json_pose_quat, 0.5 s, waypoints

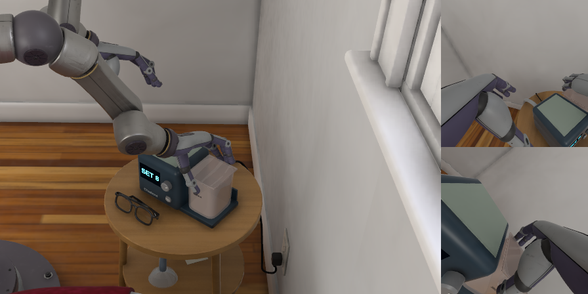R 683 54 115, 48 -5 -88, 54 81 25, 93, tips 16 -2 137, 28 107 138, 5 107 138, -16 102 134. L 485 203 232, 34 -22 -92, -70 -71 -9, 106, tips 17 12 136, 28 -115 137, 5 -116 138, -18 -116 134. Camera 745 -1034 1025, -3 79 -61, 100 6 4
{"right": {"position": [0.683, 0.054, 0.115], "rotation": [0.242, 0.306, 0.919, 0.053], "gripper": 0.093, "thumb": [0.016, -0.002, 0.137], "index": [0.028, 0.107, 0.138], "middle": [0.005, 0.107, 0.138], "ring": [-0.016, 0.102, 0.134]}, "left": {"position": [0.485, 0.203, 0.232], "rotation": [0.035, 0.902, -0.380, 0.202], "gripper": 0.106, "thumb": [0.017, 0.012, 0.136], "index": [0.028, -0.115, 0.137], "middle": [0.005, -0.116, 0.138], "ring": [-0.018, -0.116, 0.134]}}

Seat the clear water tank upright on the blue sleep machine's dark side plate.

{"right": {"position": [0.683, 0.054, 0.111], "gripper": 0.101, "thumb": [0.016, -0.007, 0.137], "index": [0.028, 0.111, 0.138], "middle": [0.005, 0.111, 0.138], "ring": [-0.016, 0.106, 0.134]}}
